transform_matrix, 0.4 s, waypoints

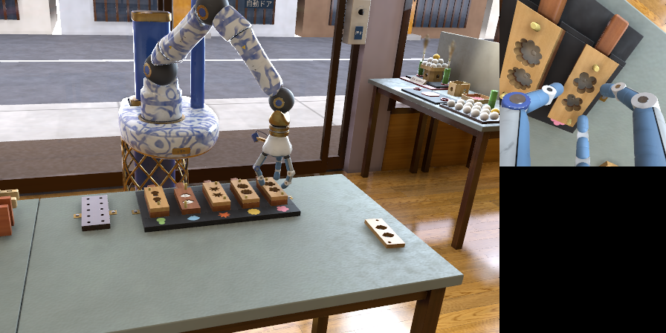R 431 288 64, 0 -1 -100, 1 100 -1, 58, tips 0 -39 147, 31 18 146, -31 18 147. Base. Camera 1715 -234 664, -88 30 -37, 30 95 5
matrix: -1.000 0.008 0.000 0.431 0.008 1.000 -0.011 0.288 0.000 -0.011 -1.000 0.064; gripper: 0.058; thumb: 0.000 -0.039 0.147; index: 0.031 0.018 0.146; middle: -0.031 0.018 0.147
base: 0.000 0.000 0.000

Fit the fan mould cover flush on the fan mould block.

matrix: -1.000 0.030 0.000 0.478 0.030 1.000 -0.009 0.297 -0.001 -0.009 -1.000 0.084; gripper: 0.085; thumb: 0.000 -0.050 0.147; index: 0.044 0.025 0.146; middle: -0.043 0.024 0.147
